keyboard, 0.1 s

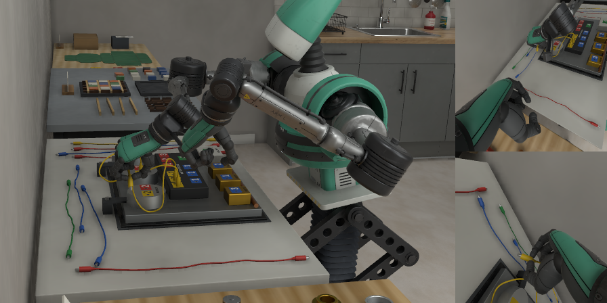R -214 544 1545, -20 90 40, -93 -4 -38, 1, tips 17 35 106, 19 56 108, 6 45 63, -10 43 56, -22 42 51. L -4 422 1291, 38 90 23, 86 -25 -44, 11, tips 17 -28 107, 18 -66 108, 6 -43 74, -10 -40 66, -21 -39 59. Base. Camera 680, 1 29 96, 100 -4 0

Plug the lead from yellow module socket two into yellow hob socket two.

R> d6 w22 i6 q5 j4 x1
